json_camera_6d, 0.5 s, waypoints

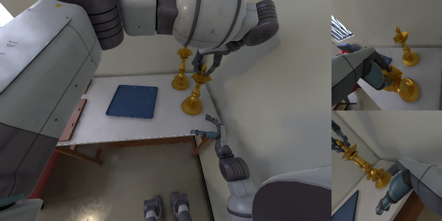R 201 79 625, -66 -35 66, 73 -52 45, 119, tips 21 -14 152, 30 130 154, 6 130 155. L 190 -197 557, -2 57 82, 79 51 -34, 21, tips 21 -37 153, 34 -77 155, 9 -77 155. Camera 649, 0 -57 -82
{"right": {"position": [0.201, 0.079, 0.625], "rotation": [-0.189, -0.782, -0.595, 0.725, -0.519, 0.452], "gripper": 0.119, "thumb": [0.021, -0.014, 0.152], "index": [0.030, 0.130, 0.154], "middle": [0.006, 0.130, 0.155]}, "left": {"position": [0.190, -0.197, 0.557], "rotation": [0.610, -0.645, 0.461, 0.792, 0.508, -0.338], "gripper": 0.021, "thumb": [0.021, -0.037, 0.153], "index": [0.034, -0.077, 0.155], "middle": [0.009, -0.077, 0.155]}}

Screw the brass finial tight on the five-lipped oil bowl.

{"right": {"position": [0.201, 0.079, 0.625], "rotation": [-0.189, -0.782, -0.594, 0.726, -0.519, 0.452], "gripper": 0.119, "thumb": [0.021, -0.014, 0.152], "index": [0.030, 0.130, 0.154], "middle": [0.006, 0.130, 0.155]}, "left": {"position": [0.187, -0.195, 0.556], "rotation": [0.992, 0.110, -0.065, -0.127, 0.813, -0.568], "gripper": 0.003, "thumb": [0.023, -0.051, 0.149], "index": [0.033, -0.071, 0.152], "middle": [0.009, -0.069, 0.152]}}
